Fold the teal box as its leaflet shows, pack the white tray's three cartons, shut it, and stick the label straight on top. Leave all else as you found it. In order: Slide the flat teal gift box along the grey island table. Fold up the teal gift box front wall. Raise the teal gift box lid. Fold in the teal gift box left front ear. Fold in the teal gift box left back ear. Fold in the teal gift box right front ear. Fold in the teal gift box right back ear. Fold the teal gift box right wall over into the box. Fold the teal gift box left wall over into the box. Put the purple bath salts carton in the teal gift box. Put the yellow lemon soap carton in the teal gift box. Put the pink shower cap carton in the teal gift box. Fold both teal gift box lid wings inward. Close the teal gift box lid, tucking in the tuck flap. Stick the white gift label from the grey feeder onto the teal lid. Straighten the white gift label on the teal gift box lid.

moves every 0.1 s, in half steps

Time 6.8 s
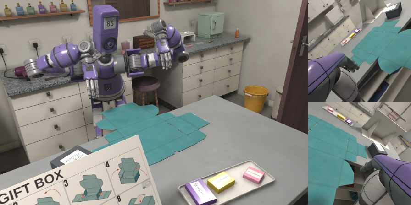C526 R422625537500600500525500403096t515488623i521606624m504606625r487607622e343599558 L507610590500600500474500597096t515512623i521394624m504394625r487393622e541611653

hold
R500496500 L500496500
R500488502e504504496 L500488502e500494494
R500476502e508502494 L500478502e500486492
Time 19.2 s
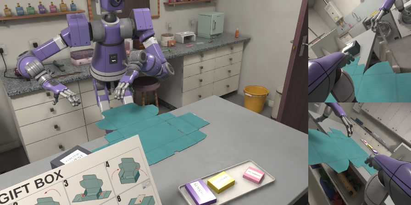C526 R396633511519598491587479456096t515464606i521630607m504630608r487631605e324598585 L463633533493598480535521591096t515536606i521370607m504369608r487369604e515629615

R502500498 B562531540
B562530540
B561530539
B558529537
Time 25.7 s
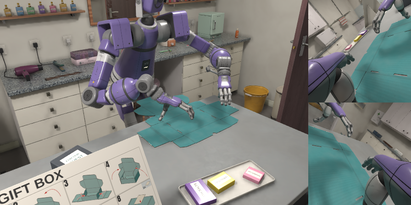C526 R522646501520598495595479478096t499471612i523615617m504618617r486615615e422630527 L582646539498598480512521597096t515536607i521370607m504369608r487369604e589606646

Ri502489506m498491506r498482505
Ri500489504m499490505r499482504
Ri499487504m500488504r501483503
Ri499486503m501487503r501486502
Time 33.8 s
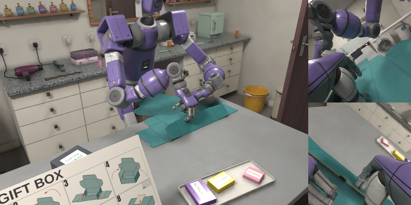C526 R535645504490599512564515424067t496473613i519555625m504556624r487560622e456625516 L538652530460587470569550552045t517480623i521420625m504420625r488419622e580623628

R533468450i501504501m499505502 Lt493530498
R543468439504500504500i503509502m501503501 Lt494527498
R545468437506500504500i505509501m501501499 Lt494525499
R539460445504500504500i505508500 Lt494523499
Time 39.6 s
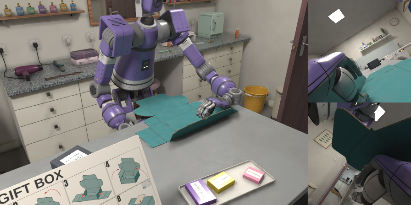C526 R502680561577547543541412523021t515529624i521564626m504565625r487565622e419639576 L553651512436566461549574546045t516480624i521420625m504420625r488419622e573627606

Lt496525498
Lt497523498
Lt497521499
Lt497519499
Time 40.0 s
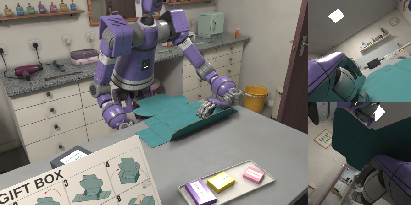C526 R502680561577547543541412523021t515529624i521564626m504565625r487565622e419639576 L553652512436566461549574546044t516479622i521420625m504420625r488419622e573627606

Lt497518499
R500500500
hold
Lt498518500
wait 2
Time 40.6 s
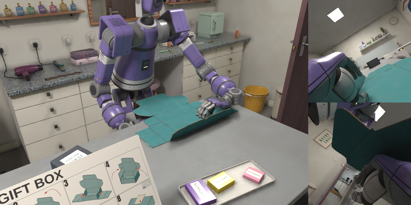C526 R502680561577547543541412523021t515529624i521564626m504565625r487565622e419639576 L553652512437567461549574546044t516478621i521420625m504420625r488419622e573627606

R498474500
R492448504
R486430506
R484424504500500500500
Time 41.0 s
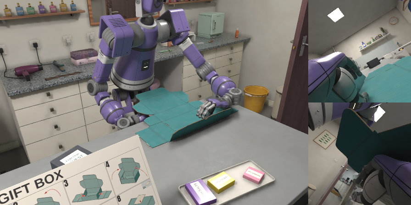C526 R500671562577547543541412524021t515529624i521564626m504565625r487565622e414636580 L553652512437567461549574546043t516478622i521420625m504420625r488419622e573627606

R486412496498500506500
R490400486494500512500
R500396472492500514500
R509398462490500516500r500501500
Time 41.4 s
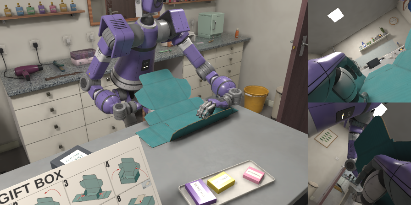C526 R498652559573555542548416527021t515529624i521564626m504565625r487565622e404630580 L553652512437567461549574546044t516478621i521420625m504420625r488419622e573627606

R513414458492500514500
R515438460494500512500
R517450460494500510500
R519454462494500508500
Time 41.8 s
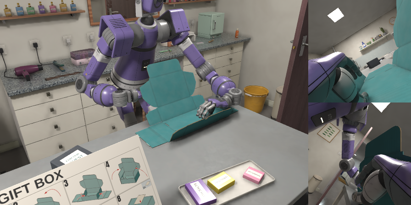C526 R500638551567564538555423532021t515529624i521564626m504565625r487566622e402630570 L553652512437567461549574546044t516478621i521420625m504420625r488419622e573627606

R523458458496500508500r500499500
R525464456496500510500
R527468456496500510500
R531470452494500512500
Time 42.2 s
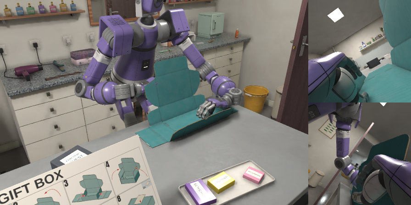C526 R505630543563569536560428534021t515529624i521564626m504565625r487565622e405631556 L553652512437567461549574546044t516478621i521420625m504420625r488419622e573627606

R545472435490500518500
R557478419486500524500
R561494413484500528500r500501500 L500520504
R557512419484502530500
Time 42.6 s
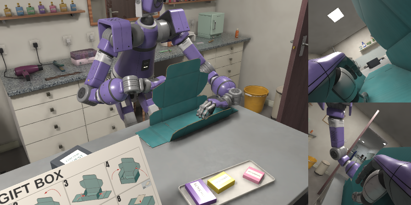C526 R515626528551581529570441540021t515529624i521564626m504565625r488564622e416630533 L553652512437567461549574546044t516478621i521420625m504420625r488419622e573627606

R551526431484502528500
R545536441486500524500
R537544451492500514500
R527546460
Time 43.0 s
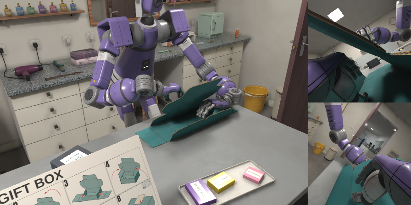C526 R523633515537590521578457545021t515529624i521564626m504565625r488566622e427627521 L553652512437567461549574546043t516478621i521420625m504420625r488419622e573627606

R516534474
hold
R496494506
R484472524r499499501
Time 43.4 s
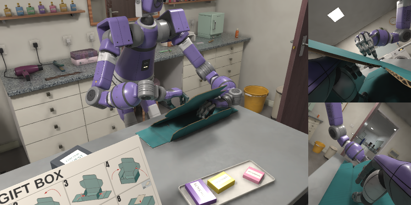C526 R525636512537590521578457545021t515529624i521564626m504565625r488566621e429627521 L553652512436567462549574546043t516478621i521420625m504420625r488419622e573626606

R469456546506500492500
R457452561512500480500
R447464575516500472500
R441478583518500468500e425522601 Lt499519500
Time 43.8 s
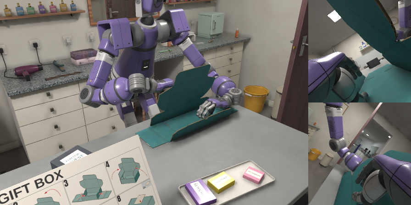C526 R518628522545585525574448543021t515529624i521564626m504565625r488565622e418628529 L553652512437567461549574546043t516478621i521420625m504420625r488419622e573627606

R445500577516500472500
R455516567512500478500
R461524559510498482500
R463530557510498484500
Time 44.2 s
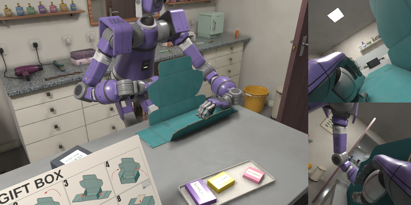C526 R507628539561572534562430536021t515529624i521564626m504565625r487565622e406631550 L553652512437567461549574546044t516478621i521420625m504420625r488419622e574627606

R467542556510500486500
R473556556508500486500
R475562556508500486500
R479558550508498488500
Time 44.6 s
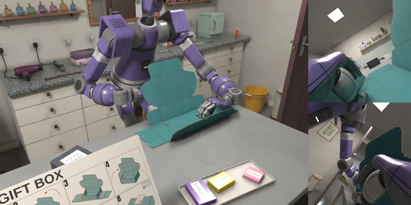C526 R500638551568562538554422531021t515529624i521564626m504565625r487565622e401630569 L553652512437567461549574546044t516478621i521420625m504420625r488419622e573627606

R488538532
R496516512
hold
R502500498500500500500
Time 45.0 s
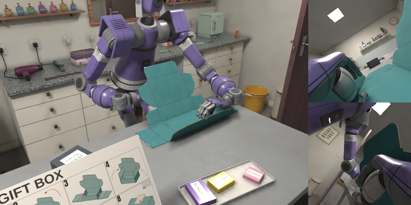C526 R498643556570559540552420530021t515529624i521564626m504565625r487565622e401629575 L553652512437567461549574546044t516478621i521420625m504420625r488419622e573627606

Lt499519500
hold
R498500496t500497500i500503499m500503500r500503500
R480502486t500492500i500509499m500509500r500509500
R458502471t500487500i500514500m500514500r500512500 Lt500519500
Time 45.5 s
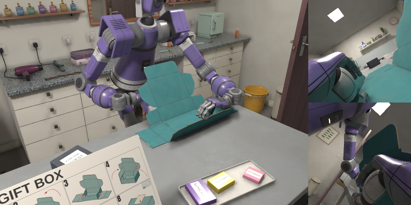C526 R497643554570559540551419530027t515526624i521568625m504568625r487569622e400629574 L553652512437567461549574546044t516478621i521420625m504420625r488419622e573627606

R437502457t500484500i500517500m500516500r500513500
R421504447t500482500i500517500m500517500r500515500
R411504441t500482500i500517500m500517500r500518500
R411504441t500482500i500517500m500517500r500520499
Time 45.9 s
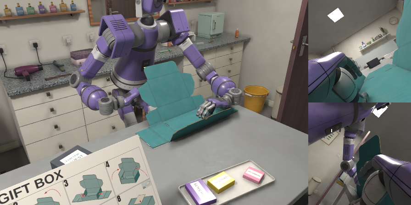C526 R481644544570559540551419529070t515505625i521590625m504590625r487588622e394624572 L553652512437567461549574546044t516479621i521420625m504420625r488419622e574627606

R411504439t500483499i500513500m500517500r500518499
R413504437i500508499r500512499
R429498429500500504500i500505499r500506500
R449492417498502506500 L498514504
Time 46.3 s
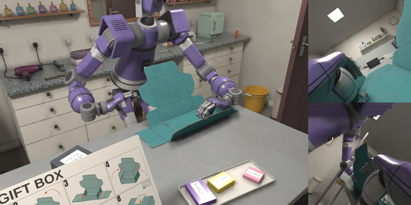C526 R464644531570559539552420529096t515488623i521602625m504606625r487607621e390620565 L553652512437567461549574546044t516479621i521420625m504420625r488419622e574627606

R493484410496504508500e499492426 L496486502
R531478408496506510500e511496418 L494460502502500500500
R553474409496506510500e521500414 L498460518502498496500
R557474413496506510500e527500418 L499478540502496488500t499497501
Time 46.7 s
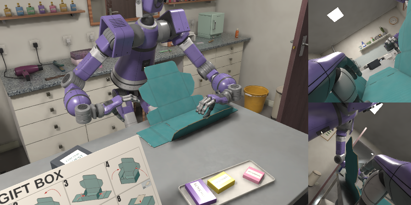C526 R467640512568564535557424530096t515488623i521606624m504606625r487607622e392619549 L552646513438568461551572547061t516496622i521420625m504420625r488419622e576626609

R559474413494508510500e531498418 L501496566504494480500t499491502
R559474415494508510500 L505496580504494474500t499490502
R565482419496510508500 L505510578506494476500t500495502e525474592
R571490419496514506500 L503524566504494480500t500498501e517478576
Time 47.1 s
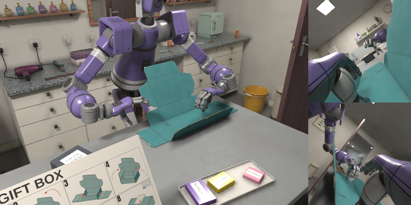C526 R478635496565570531563428530096t515488623i521606624m504606625r487607622e400618533 L553645526450578461559563551053t515488624i521420625m504420625r488419622e581622628

R579502425498518502500 L501534540502498488500
R583512433500520498500 L502534514
R585518439500520496500 L500532500
R587520439500522494500 L500532500
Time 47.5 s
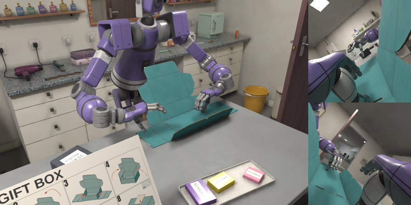C526 R496636479568570522567429521096t515488623i521606624m504606625r487607622e413622523 L554652533457582462562558553046t516481624i521420625m504420625r488419622e581622633

R589520439500522494500 L496530500t499507501
R585520441500522496500 Lt499512501
R575518449500520496500e558508481 L494520498t498517502
R557514463500516496500 Lt498521502
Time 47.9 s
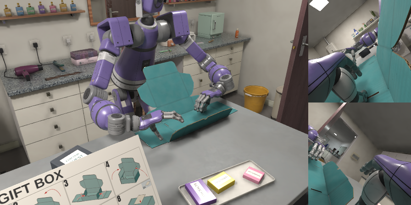C526 R514640468573568512567426511096t515488623i521606624m504606625r487607622e427625519 L554653533457582462562557554038t516473622i521420625m504420625r488419622e580622633

R532508480 Lt498524502
Lt498526502
R502502498 Lt498528502
Lt498531501
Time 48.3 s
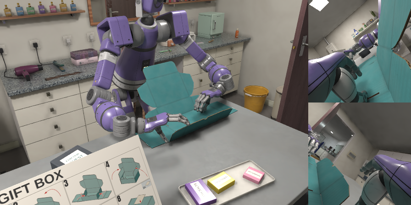C526 R518640465574567509566426509096t515488623i521606624m504606625r487607622e430625518 L554653533457582462562557553040t516475622i521420625m504420625r488419622e580622633

Lt498532501
Lt498534500
Lt498535499
Lt498536498
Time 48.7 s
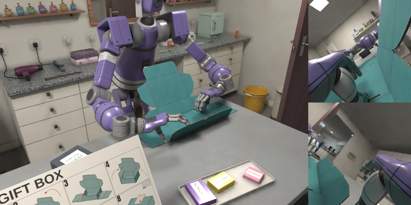C526 R517641465574567509566426509096t515488623i521606624m504606625r487607622e430625518 L554652532457582462562558553043t516478624i521420625m504420625r488419622e580622633

Lt498537497
Lt498537497
Lt499537497
L500526502502500500500t499536497
Lt499534497
Lt500531497
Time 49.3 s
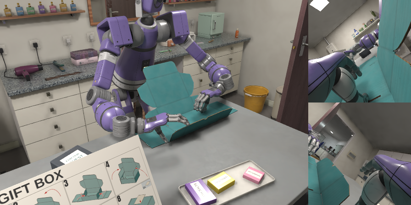C526 R517641465574567509566426509096t515488623i521606624m504606625r487607622e430625518 L554652532457582462562557554045t515480623i521420625m504420625r488419622e580622633

Lt500529498
Lt501527499
Lt501525499
Lt502523500
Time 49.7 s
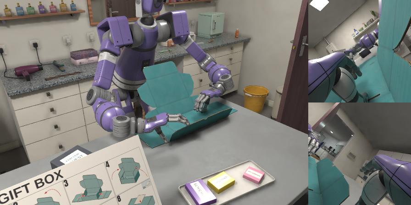C526 R517641465574567509566426509096t515488623i521606624m504606625r487607622e430625518 L554653532457582462562557554044t516478622i521420625m504420625r488419622e580622633

Lt502521500
Lt502520500
hold
Lt502521501
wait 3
Lt503521502
hold
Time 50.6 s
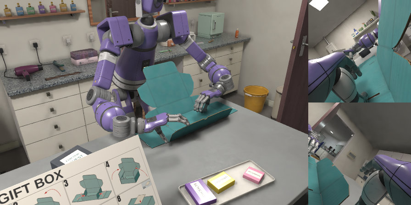C526 R517641465574567509566426509096t515488623i521606624m504606625r487607622e430625518 L554653532457582462562557554043t516478620i521420625m504420625r488419622e580622633

hold
Lt503521501
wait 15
Lt502521501
hold
hold
hold
Lt501520502
hold
hold
hold
hold
hold
hold
hold
hold
hold
hold
hold
hold
R516510484500508500500
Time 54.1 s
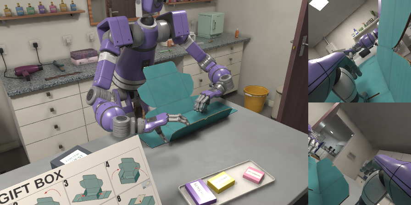C526 R518641465574567509566426508096t515488623i521606624m504606625r487607622e430625518 L554653532457582462562557554043t516478620i521420625m504420625r488419622e580622633

R532520478500516500500
R556520507500514500500
R563514545
R529506554
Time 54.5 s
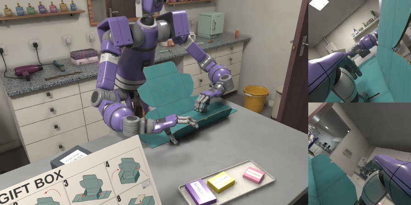C526 R528644468574567503567426503096t514487623i521606624m504606625r487607622e435629521 L554653532457582462562557554043t516478620i521420625m504420625r488419622e580622633

R485502548500498500500
R463498551502486500500 Lt501520501
R465492562502476500500e460496511
R481484572500468500500t502500500e470492502
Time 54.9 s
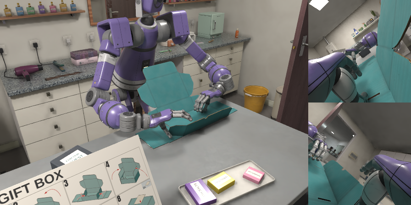C526 R521643480573567512566426511096t514488623i521606624m504606625r487607622e427630526 L554653532457582462562557554044t516479620i521420625m504420625r488419622e580622633

R499480578500466500500
R519482572500466500500
R535488566502466500500t502500500
R551494557502466500500
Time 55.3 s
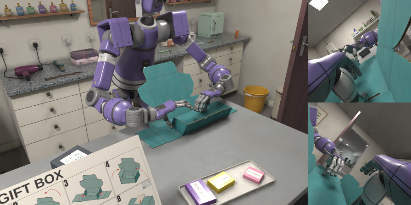C526 R525639495568567529561426527096t514487622i521606624m504606625r487607622e428630524 L554653532458582462562557554044t516479620i521420625m504420625r488419622e580622633

R559502541500470500500t503501501
R568510523500482500500
R570516505t503503501
R564520487
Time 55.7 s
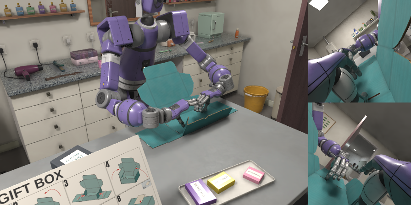C526 R539642500565567537558426533096t517487623i521606624m504606625r487607622e441630521 L554653532458582462562557554044t516479620i521420625m504420625r488419622e580622633

R546518481500500500500t501503500
R494500496t499502500
R442480513500502500500t498502500
R410478499500514500500e402502521
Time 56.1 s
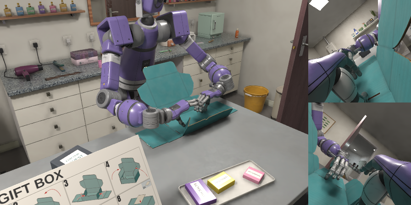C526 R537641499565567537558426533096t517490623i521606624m504607625r487607622e441630521 L554653532457582462562557554044t517479620i521420625m504420625r488419622e580622633

R402484475500522500500t498500500
R406496467502516502500t498498500
R412504475506504504500
R410508485510498506500
